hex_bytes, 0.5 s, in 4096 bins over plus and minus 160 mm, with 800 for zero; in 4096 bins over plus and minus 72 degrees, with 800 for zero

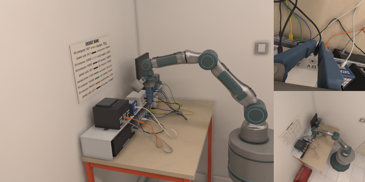R 37 608 1605, -1 100 -5, -36 -5 -93, 10. Base. Camera 1594, -2 31 95, 100 8 0

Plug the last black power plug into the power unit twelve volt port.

7FF7F1804800800800FF7800800800
